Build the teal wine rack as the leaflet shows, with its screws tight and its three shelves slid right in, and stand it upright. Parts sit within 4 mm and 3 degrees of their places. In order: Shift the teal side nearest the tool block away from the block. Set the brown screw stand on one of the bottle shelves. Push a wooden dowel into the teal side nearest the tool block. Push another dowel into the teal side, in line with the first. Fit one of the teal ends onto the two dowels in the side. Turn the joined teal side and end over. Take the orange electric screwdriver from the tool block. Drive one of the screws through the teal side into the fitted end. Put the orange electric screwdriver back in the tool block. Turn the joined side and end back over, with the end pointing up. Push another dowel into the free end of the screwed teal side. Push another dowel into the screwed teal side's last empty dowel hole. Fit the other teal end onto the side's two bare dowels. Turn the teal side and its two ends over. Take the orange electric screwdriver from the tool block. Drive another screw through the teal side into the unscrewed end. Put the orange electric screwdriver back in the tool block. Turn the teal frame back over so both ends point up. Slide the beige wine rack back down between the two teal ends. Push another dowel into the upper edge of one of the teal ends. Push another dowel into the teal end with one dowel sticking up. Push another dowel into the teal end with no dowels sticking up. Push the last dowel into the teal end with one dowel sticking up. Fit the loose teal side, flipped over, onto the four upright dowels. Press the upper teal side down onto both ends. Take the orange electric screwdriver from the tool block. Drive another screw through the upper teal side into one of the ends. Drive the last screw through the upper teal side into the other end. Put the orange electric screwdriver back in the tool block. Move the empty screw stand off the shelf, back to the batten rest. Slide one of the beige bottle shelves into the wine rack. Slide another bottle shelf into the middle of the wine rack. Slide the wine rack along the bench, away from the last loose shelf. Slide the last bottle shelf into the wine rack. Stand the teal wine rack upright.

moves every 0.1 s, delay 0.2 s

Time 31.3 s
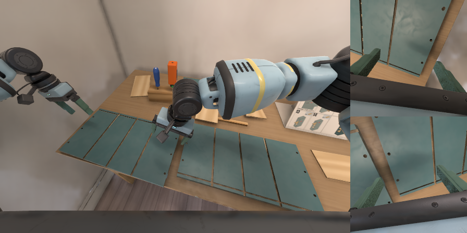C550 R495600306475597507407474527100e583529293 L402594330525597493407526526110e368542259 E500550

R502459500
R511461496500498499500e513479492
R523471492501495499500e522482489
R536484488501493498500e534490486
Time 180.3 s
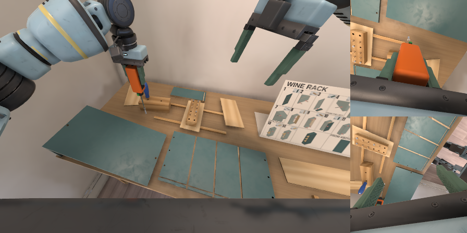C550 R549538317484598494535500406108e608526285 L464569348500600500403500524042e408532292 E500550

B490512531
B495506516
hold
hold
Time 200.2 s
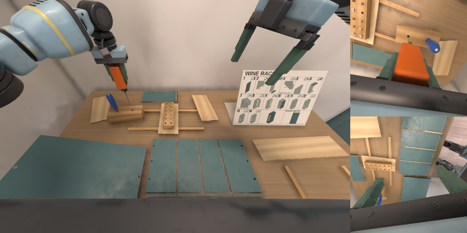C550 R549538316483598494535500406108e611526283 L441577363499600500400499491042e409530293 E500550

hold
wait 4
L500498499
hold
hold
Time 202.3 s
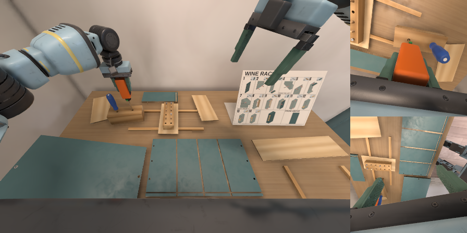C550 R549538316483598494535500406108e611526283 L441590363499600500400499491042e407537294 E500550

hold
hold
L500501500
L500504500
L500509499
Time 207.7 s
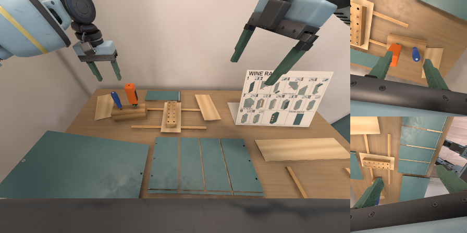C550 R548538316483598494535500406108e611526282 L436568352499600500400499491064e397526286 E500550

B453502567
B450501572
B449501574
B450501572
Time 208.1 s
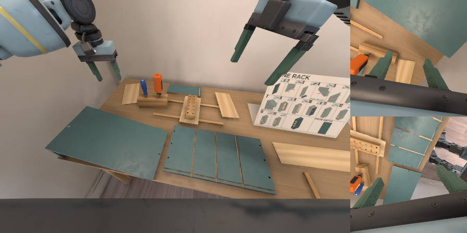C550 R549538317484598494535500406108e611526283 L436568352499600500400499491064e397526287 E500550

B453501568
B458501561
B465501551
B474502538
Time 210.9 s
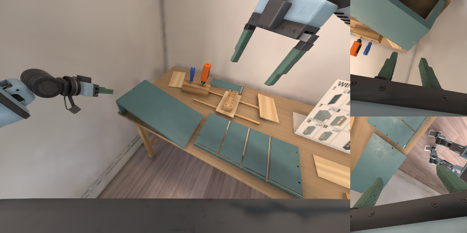C550 R549538317483598494535500406108e611526283 L422591361543557570412508547045e364551253 E500550

L494520502512503499500
L495514502509501499500
L497514502508501499500
L496514502507502499500
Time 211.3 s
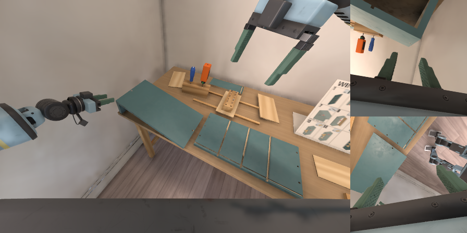C550 R549538317483598494535500406108e611526283 L419601361548540578415500552045e363557251 E500550

L497515502507502500500
L496516502508501500500
L496517501509501500500
L495519501509501499500
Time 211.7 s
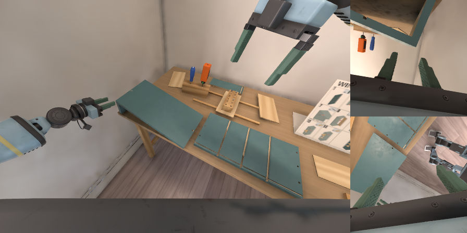C550 R549538317483598494535500406108e611526283 L417607363550531581416495554045e366572247 E500550

L494518501510501499500
L495518501510501500500
L494524502512501500500e536546494
L492533503515501499500e550550500
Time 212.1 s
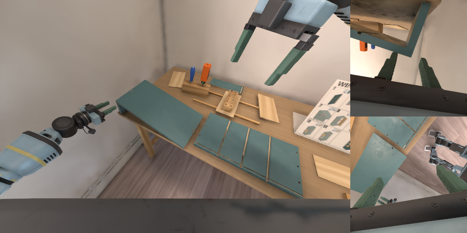C550 R549538317483598494535500406108e611526283 L415615363551519584417488554045e376592241 E500550

L492535502515501499500e550541505
L495526501511500500500
L497512501507500500500
L499504500
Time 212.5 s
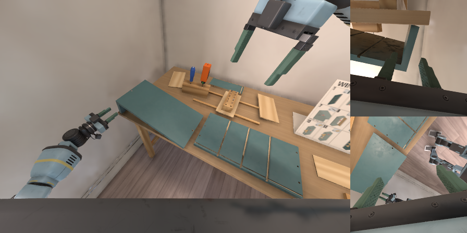C550 R549538317483598494535500406108e611526283 L411628363553502585417479552045e394609243 E500550

hold
hold
hold
hold
hold
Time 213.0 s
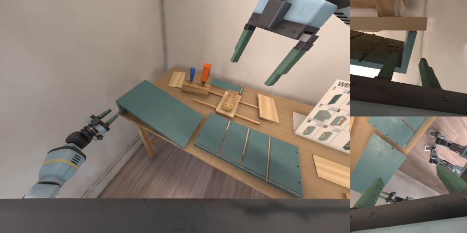C550 R549538317483598494535500406108e611526283 L411629363553500585417478551045e396610244 E500550

L501499501
hold
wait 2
L502500504
L505500509
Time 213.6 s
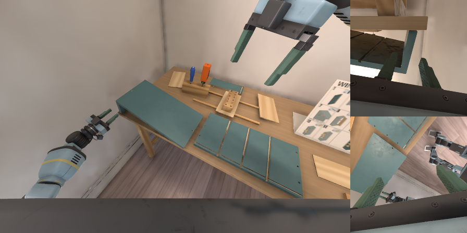C550 R549538317483598494535500406108e611526283 L411629364553500585417478551045e396609244 E500550

L510500517
L514501523
L516500525
L515500524
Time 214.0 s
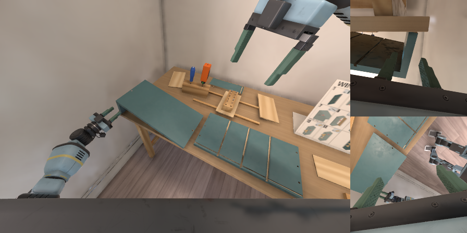C550 R549538317484598494535500406108e611526283 L415629370553500585417478551045e400609251 E500550

L514500523
L512500521
L510500516
L506500510
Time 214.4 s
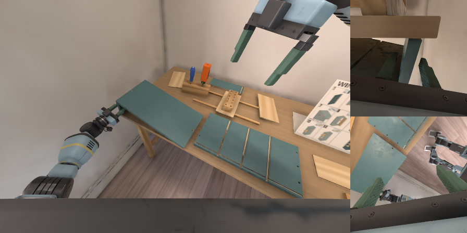C550 R549538317484598494535500406108e611526283 L421629380553500585417478551045e406606262 E500550

L503500504
hold
L500500500
hold
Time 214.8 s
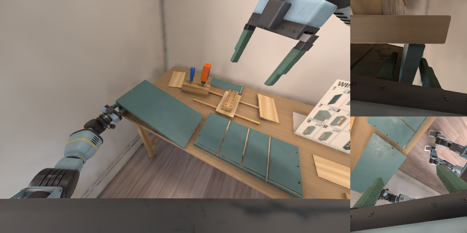C550 R549538317483598494535500406108e611526283 L423629383553500585417478551045e408604265 E500550

L500500500500500500460
L500500500500500500460
L500500500500500500461
hold
hold
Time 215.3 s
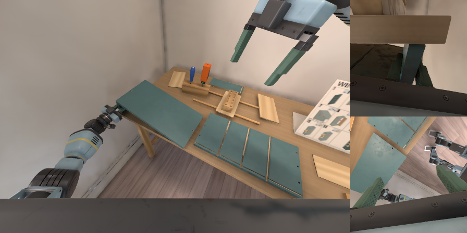C550 R549538317483598494535500406108e611526283 L423629383553500585417478552018e408604265 E500550

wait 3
L500492500501499502500
L502483499502499504500e489502490
L504465499505499508500e481500486
L507452497508499511500e476498484
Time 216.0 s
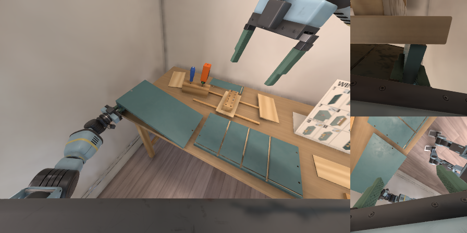C550 R549538317483598494535500406108e611526283 L423629382553500585417478552018e408605264 E500550

L509444495509499512500
L510443493509499513500
L510442493510500513500
L509442494510500513500e468472499
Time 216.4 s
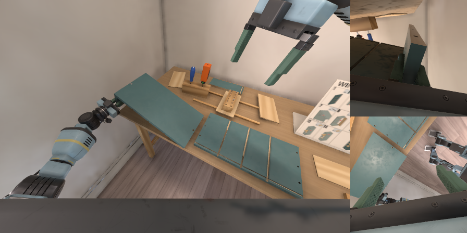C550 R549538316483598494535500406108e611526283 L427609381552501585422462549018e395602257 E500550

L508442495509500514500e464462503
L505441496509500515500e464453507
L501441498510500515500e468448509
L497441500510500516500e472443509
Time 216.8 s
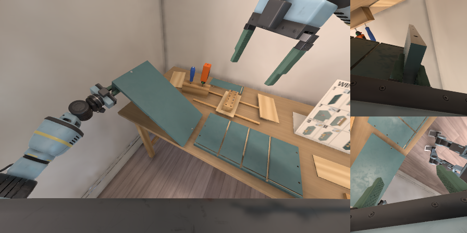C550 R549538317483598494535500406108e611526283 L431586378552501586430442542018e380587258 E500550

L494442501510499516500e479446507
L494443501510499517500e488463505
L496445500511499517500
L497450501511499517500
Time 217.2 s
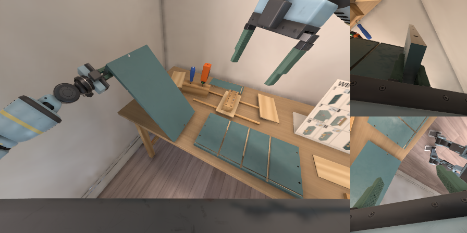C550 R549538317484598494535500406108e611526283 L431563378552501586445424534018e371566261 E500550

L496453502511498517500
L495458503511498517500
L497466502511498516500
L501471500510499516500
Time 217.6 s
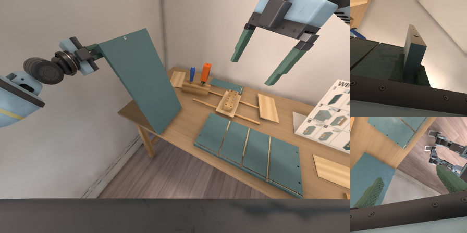C550 R549538316483598494535500406108e611526283 L431543378551501586466408522018e371559263 E500550

L505476497510499516500
L511479493509500516500
L519484489509500516500
L526489485509500515500
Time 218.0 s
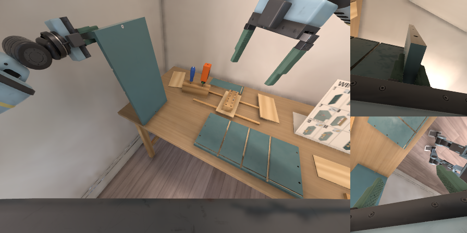C550 R549538316484598494535500406108e611526283 L432531378550500587489401506018e371555265 E500550

L535494480508500514500
L542498476507501512500
L546501474506502511500
L547504473506502511500
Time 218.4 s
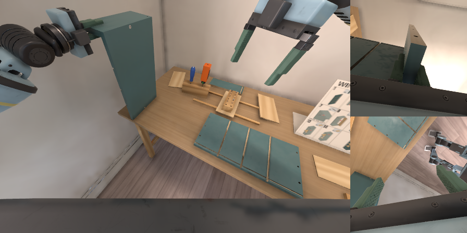C550 R549538316484598494535500406108e611526283 L444528371549500587514401492018e373557267 E500550

L547506473506502511500
L546508473506501510500
L546511473506501510500
L546514473506502511500
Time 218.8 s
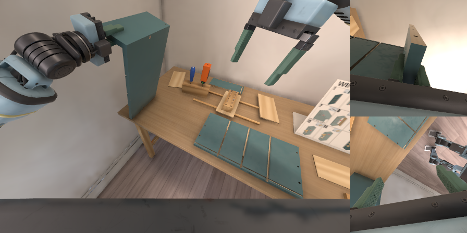C550 R549538316484598494535500406108e611526283 L463530359549500587531406483018e379563272 E500550

L545517474506502511500
L544519475506501511500
L543522475506501510500
L541525476506502510500
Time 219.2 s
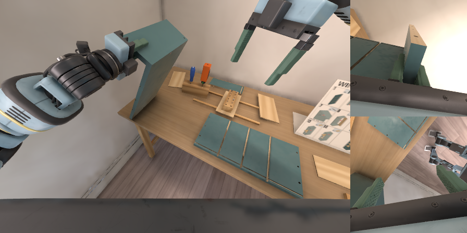C550 R549538316484598494535500406108e611526283 L482538348549500587547416474018e390569279 E500550

L540527476506502510500
L539529477506502510500
L537532479506502510500
L533535481506502511500
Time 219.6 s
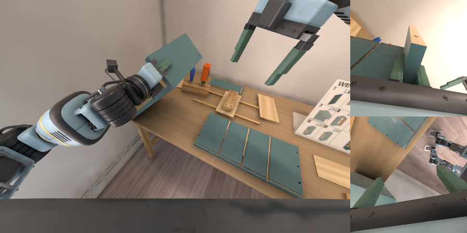C550 R549538316484598494535500406108e611526283 L500549338549500587561428466018e402577283 E500550

L526540485506502512500
L517545490507501513500
L509550494507500513500e503516491
L505552496507499513500e501514490
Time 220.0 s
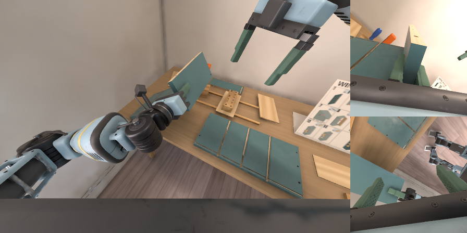C550 R549538316483598494535500406108e611526283 L513566331551500586572445457018e410586282 E500550

L504552497507499513500e502515489
L504551497506499513500e505516489
L505551496506500512500e507516490
L504551496506499512500e509515491
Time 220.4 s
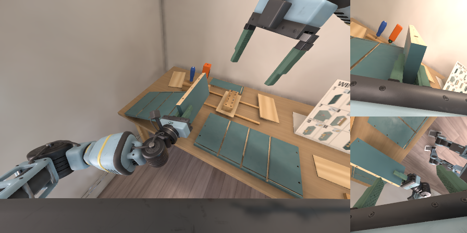C550 R549538317483598494535500406108e611526283 L516589329551499586581467452018e411593277 E500550

L505549496506499512500e512514492
L505545496506499512500e513513493
L504540497505498510500e513512494
L503534498505498509500
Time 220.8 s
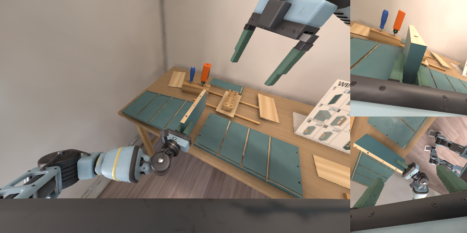C550 R549538317483598494535500406108e611526283 L518611328552499586585487449018e414599274 E500550

L501525499
L500515500501498503500
L499509499
L499510499
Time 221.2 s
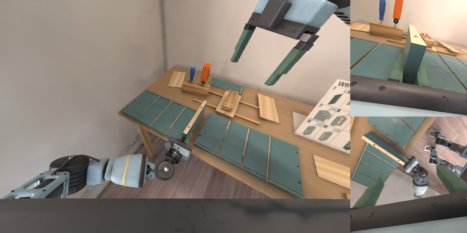C550 R549538317483598494535500406108e611526283 L520624327552499586586499448018e418602272 E500550

hold
L499511499
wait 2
L500499501500500500500
hold
